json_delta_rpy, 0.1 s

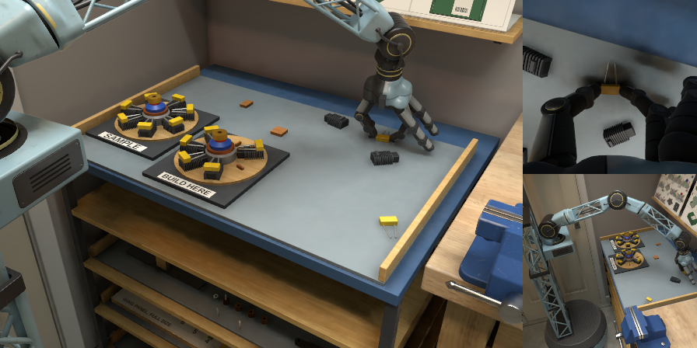R 851 -454 35, 19 2 -98, 9 -100 -1, 31, tips 0 -28 176, 30 121 160, 0 27 178, -30 119 162. Camera -413 -760 718, 75 39 -54, 46 -89 0

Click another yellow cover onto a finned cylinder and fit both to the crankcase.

{"arm": {"position": {"x": 0.0, "y": 0.0, "z": 3.5}, "grip": 0.11, "index": {"index_x": 0.0, "index_y": -2.7, "index_z": 1.9}, "ring": {"ring_x": 0.0, "ring_y": -2.5, "ring_z": 1.8}}}
